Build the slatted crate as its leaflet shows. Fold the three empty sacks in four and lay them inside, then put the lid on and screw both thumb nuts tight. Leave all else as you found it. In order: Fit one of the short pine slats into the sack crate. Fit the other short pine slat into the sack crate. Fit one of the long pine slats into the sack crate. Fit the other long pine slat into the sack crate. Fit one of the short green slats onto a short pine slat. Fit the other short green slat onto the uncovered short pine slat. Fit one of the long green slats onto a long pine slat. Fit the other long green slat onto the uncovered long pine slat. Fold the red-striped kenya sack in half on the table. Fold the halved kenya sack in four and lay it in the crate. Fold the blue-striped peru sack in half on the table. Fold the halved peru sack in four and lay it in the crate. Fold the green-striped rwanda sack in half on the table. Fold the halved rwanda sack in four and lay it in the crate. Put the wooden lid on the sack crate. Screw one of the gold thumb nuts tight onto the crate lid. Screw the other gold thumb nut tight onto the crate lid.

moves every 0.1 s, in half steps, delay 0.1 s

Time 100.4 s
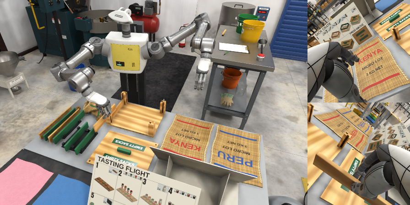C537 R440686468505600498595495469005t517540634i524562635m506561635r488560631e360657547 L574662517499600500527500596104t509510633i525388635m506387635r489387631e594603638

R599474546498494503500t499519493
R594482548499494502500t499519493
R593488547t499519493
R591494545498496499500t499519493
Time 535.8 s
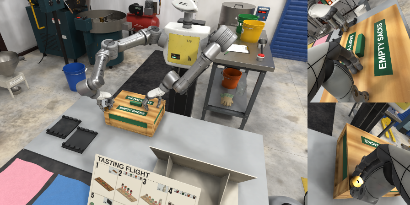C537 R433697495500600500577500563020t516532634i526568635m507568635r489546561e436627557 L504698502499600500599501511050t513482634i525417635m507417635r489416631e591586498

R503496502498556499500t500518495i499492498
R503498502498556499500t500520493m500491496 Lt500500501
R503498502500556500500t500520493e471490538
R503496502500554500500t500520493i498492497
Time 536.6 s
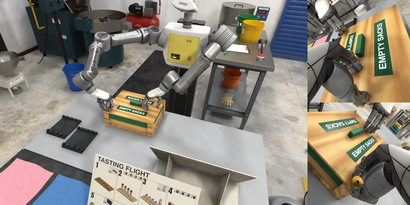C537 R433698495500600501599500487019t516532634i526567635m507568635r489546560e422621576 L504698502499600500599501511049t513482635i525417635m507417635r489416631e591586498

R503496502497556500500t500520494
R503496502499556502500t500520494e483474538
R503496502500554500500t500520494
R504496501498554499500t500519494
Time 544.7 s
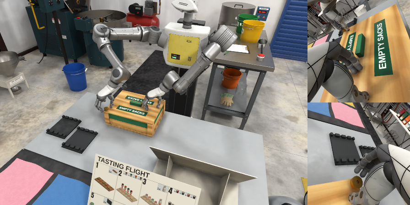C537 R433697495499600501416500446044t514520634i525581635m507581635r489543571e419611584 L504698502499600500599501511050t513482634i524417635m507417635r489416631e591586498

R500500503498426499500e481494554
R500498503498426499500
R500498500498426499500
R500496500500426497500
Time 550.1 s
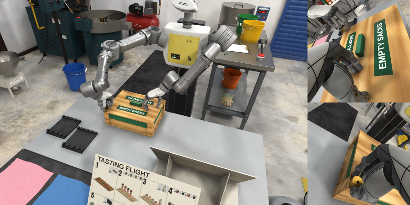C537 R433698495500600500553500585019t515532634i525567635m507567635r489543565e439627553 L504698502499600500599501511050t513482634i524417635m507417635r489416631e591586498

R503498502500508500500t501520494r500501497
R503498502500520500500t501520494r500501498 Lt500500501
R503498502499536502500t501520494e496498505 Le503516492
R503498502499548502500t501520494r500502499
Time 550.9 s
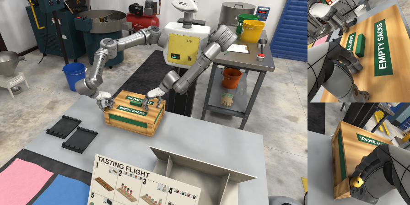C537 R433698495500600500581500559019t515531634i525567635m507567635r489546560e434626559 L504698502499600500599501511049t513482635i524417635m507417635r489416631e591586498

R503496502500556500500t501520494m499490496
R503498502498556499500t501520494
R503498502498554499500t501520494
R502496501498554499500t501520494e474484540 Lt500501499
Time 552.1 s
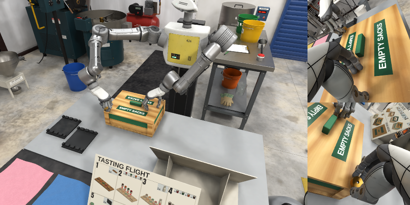C537 R433698495500600500580500440019t515531634i525567635m506567635r489546560e416614588 L504698502499600500599501511049t513482634i525417635m507417635r489416631e591586498

R502498501499556502500t500520494e504452511
R502498501499554502500t500520494
R502498501499544502500t500520494
R503498500500532500500t500520494
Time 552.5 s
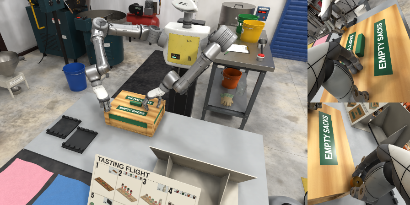C537 R433698495500600500549500413019t515532634i525567635m506567635r489546560e417603592 L505698502499600500599501511049t513482634i525417635m507417635r489416631e591586498

R502498501500526500500t500520494e527450468
R497496500499526502500t500520494e524456476
R502498501499524502500t500520494e506488495
R505498504500524500500t500520494
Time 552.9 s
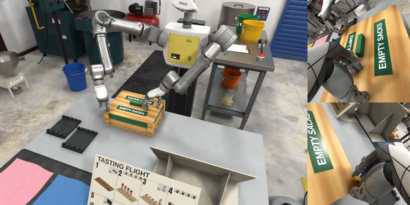C537 R433698495500600500530500405019t515532634i525567635m506567635r489546560e421593588 L505698502499600500599501511049t513482634i525417635m507417635r489416631e591586498

R503498502500524500500t500520494
R500498503498516499500t500520494
Rt500520494
R502498501500502500500t499518495i499492498m500490496
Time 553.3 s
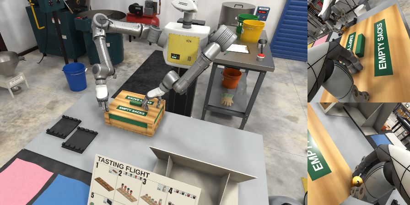C537 R433698495500600500515500401019t515532634i525567635m506568636r489546560e417599594 L504698502499600500599501511050t513483634i525417635m507417635r489416631e591586498

Rt499520494i499491498m500489496
Rt499514496i499494498m500492497
Rt499514496
Rt499514496
Rt498514496
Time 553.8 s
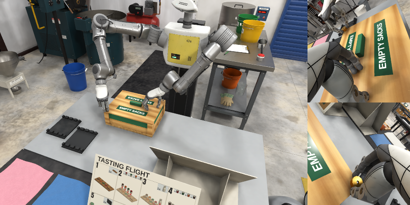C537 R433698495500600500515500401019t515532634i525567635m507568636r489547560e417599594 L504698502499600500599501511050t513482634i525417635m507417635r489416631e591586498

Rt498514496
Rt498514496
Rt498514496
Rt498514496
Rt498514496
R502500501500508500500t498514496
R503500502500518500500t498514496
R503500502500532500500t498514496
R502500501500546500500t498516495i499493498m500491496
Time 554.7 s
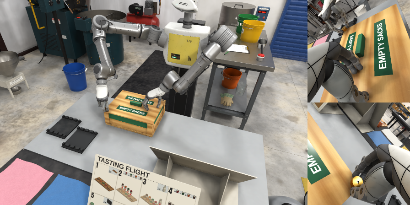C537 R433698495500600500506500400019t515532634i525567635m507568636r489546560e416602596 L505698502499600500599501511050t513482634i525417635m507417635r489416631e591586498

R502498501500554500500t499518495i499492498m500490496
R502498501499556502500t499520493i499491497m500489495
R502498501499556502500t499520493
R502498501500556500500t499520493e506510472
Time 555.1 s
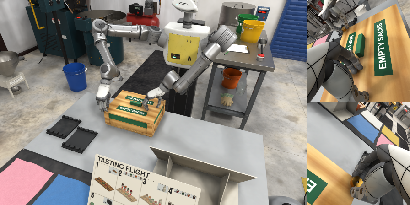C537 R433698495500600500468500405019t516532634i526566635m508568636r489546560e414609597 L504698502499600500599501511050t513482634i525417635m507417635r489416631e591586498

R503498502500556500500t498517495i498493498m499490496
R503498502502556501500t498513497i498495499m499492497
R502498501502556501500t498513497m499491497
R502498501502556501500t498515495i499494498m499490496e519506449
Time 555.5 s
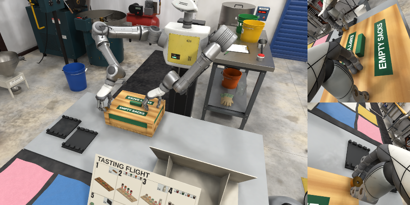C537 R433698495500600500437500423019t516532634i526566635m508568636r489546560e416611591 L504698502499600500599501511049t513482634i525417635m507417635r489416631e591586498

R503498502500556500500t499518495m499489496
R503498502500556500500t499520494i499493498m499488495
R502498501502556501500t499519494e525502448
R502498501502556501500t499519494m498487495
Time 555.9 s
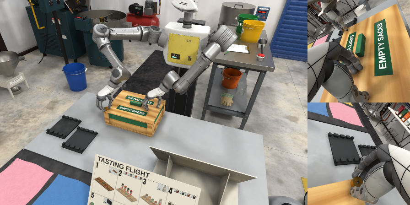C537 R433698495501600499409500459018t516532634i526565635m508569636r489546560e419612583 L504698502499600500599501511049t513482634i525417635m507417635r489416631e591586498

R503498502502556501500t499519494
R504498501502556501500t499519494
R502498501502556501500t499519494
R502498501500556500500t499519494e530510452
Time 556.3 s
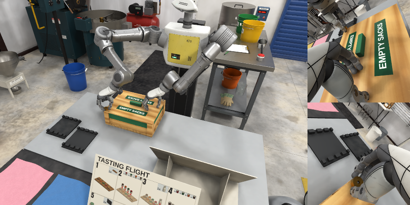C537 R433698495500600500400500498018t516532634i527565635m506568636r489546560e424613573 L504698502499600500599501511049t513482634i525417635m507417635r489416631e591586498

R503498502500556500500t499519494
R504498501502556501500t499518494i498497499m500486494
R506498502502556501500t498517494m500484493
R506498502500556500500t498516495m500484493
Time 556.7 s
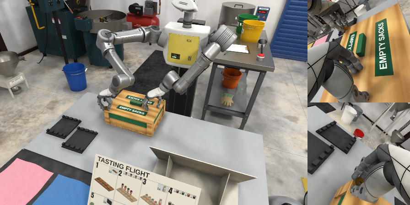C537 R432698495500600500407500538015t516535633i525561634m507571636r489546560e429615565 L504698502499600500599501511050t513483634i525417635m507417635r489416631e591586498

R506498502500548500500t498515495i499499499m499485494e526514467
R506498502501538498500t498514495
R507498501501522498500t497512496m499483493 Lt500498500
R508498499498510499500t497511497m499482493 Lt501497500
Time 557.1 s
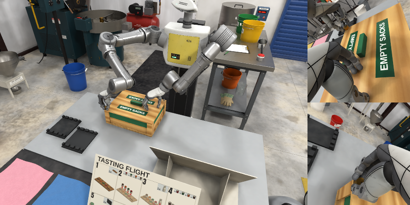C537 R432698496500600500424500565011t517539632i525561634m507572636r489546560e433617560 L504698502499600500599501511052t513485634i525417635m507417635r489416631e591586498

Rt496510497m499483493 Lt501496500
Rt496510496m498484493 Lt501495500
Rt496510496m498484494
Rt498505498m499492497 Lt501494500
Rt500500501m500499500
Rt500499500i500501500m501500500 Lt501494500
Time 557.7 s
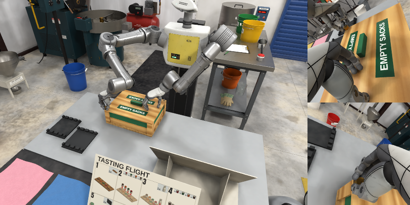C537 R432698496500600500426500567012t517539632i525561634m508573637r489546560e433618560 L505698502499600500599501511052t513484634i525417635m507417635r489416631e591586498

Rt500499500m500499500 Lt501493500
Rt500498500i500501500m500499500
Rt500498500i500501500m499499499
Rt499494501i500506500m499502499r500499501
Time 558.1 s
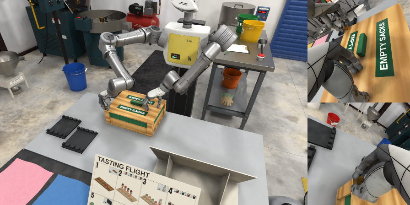C537 R433697495500600500426500567016t516537633i525564634m509576637r489546560e434618559 L505698502499600500599501511051t513483634i525417635m507417635r489416631e591586498

Rt498489501i500513501m498505498r500498505 Lt501493499
R503500500500498500500t498486501i500519501m498508498r500497507
Rt498486501i500516501m498510498r500498507
Rt498490500i500508500m500505499r500499506
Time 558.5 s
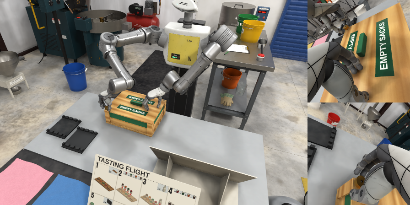C537 R433698495500600500425500567040t514525634i525580635m507583635r489544566e434618559 L505698502499600500599501511049t513482634i525417635m507417635r489416631e591586498

Rm500501500
Rm500498501
hold
hold
Lt501495500
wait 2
R500498503500494500500t500502500i501498500m500498500
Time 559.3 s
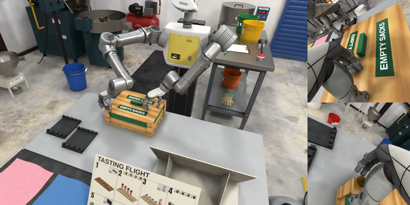C537 R433698495500600500425500566051t513517634i525585635m506585636r489543571e434618559 L505698502499600500599501511049t513482634i525417635m507417635r489416631e591586498

R502498504500488500500t500501500i501500500m500499500
R502498504500480500500t500506500i500497500m500497499r500500499
R504498505500472500500t500501500i500499500m500498500r500500501
R502498507500466500500t500501500
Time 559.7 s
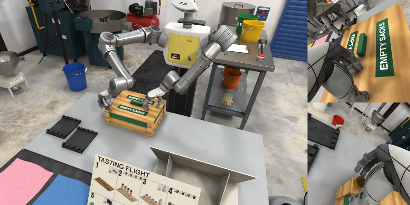C537 R433698496500600500420500560048t513519634i526583635m506583635r489543571e433617561 L505698502499600500599501511049t513482634i525417635m507417635r489416631e591586498

R502498507500462500500t500508499i500496500m500495499r500500499
R501498506500462500500t500501500i500499500m500499500r500501500e487486520
R502498507500464500500t500504500i500498500m500498500 Lt501496500
R502498507498464499500t499496500i500501500m500502500r500500501
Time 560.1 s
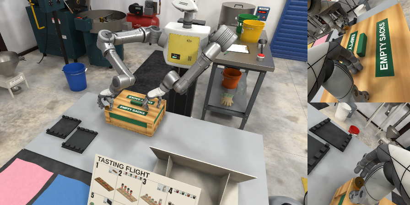C537 R433698497500600500407500537039t514525634i526580635m506579635r489543570e429615565 L505698502499600500599501511049t513482634i525417635m507417635r489416631e591586498

R502500507498464499500m500501500
R501498506500464500500
R504498505500468500500
R504498505500476500500
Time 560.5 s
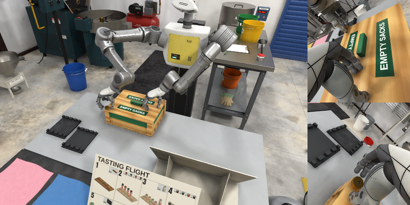C537 R433698498500600500401500511043t514521634i526581635m506581635r489544571e426613571 L505698502499600500599501511049t513482634i525417635m507417635r489416631e591586498

R502498504500484500500
hold
hold
Rt500501500i500499500m500499500
